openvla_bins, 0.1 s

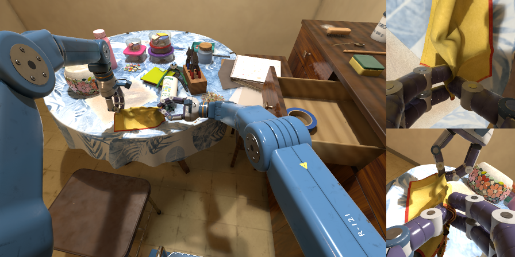R -118 -79 703, -98 -7 19, 10 -98 16, 0, tips 0 -6 147, 12 5 148, -12 6 148. L -299 -78 731, 0 66 75, -5 75 -66, 0, tips 0 6 142, 12 -7 145, -12 -7 144. Head 9 47. Camera 1320, 0 -67 -74

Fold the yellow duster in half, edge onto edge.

128 126 127 127 127 129 0 128 128 128 128 128 128 128 128 128 125 123 121 128 127 127 0 128 128 128 128 128 128 128 129 128 128 128
